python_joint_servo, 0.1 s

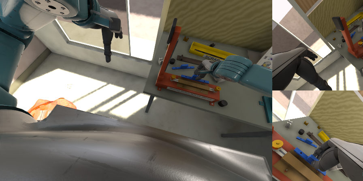R joints 72 54 -87 116 33 -70 77, 498 -235 899, 0 -1 -100, 100 -10 0, 8, tips 15 32 124, 24 55 125, 6 56 125. L joints 81 42 -53 142 63 -115 81, 387 158 1107, 0 0 -100, -100 0 0, 96, tips 15 12 123, 21 -106 124, 4 -106 125. Torso joints 326. Base. Camera 121 14 1360, 42 10 -90, 24 -97 0
right.servo_j([1.260, 0.947, -1.516, 2.019, 0.580, -1.229, 1.348])
right.gripper.move(0.008)
right.move_thumb(0.015, 0.032, 0.124)
right.move_index(0.024, 0.055, 0.125)
right.move_middle(0.006, 0.056, 0.125)
left.servo_j([1.411, 0.725, -0.930, 2.473, 1.096, -2.015, 1.419])
left.gripper.move(0.096)
left.move_thumb(0.015, 0.012, 0.123)
left.move_index(0.021, -0.106, 0.124)
left.move_middle(0.004, -0.106, 0.125)
torso.move(0.326)
base.move(0.000, 0.000, 0.000)

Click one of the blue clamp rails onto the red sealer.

right.servo_j([1.250, 0.959, -1.518, 2.031, 0.575, -1.209, 1.343])
right.gripper.move(0.000)
right.move_thumb(0.015, 0.041, 0.122)
right.move_index(0.023, 0.050, 0.124)
right.move_middle(0.006, 0.052, 0.123)
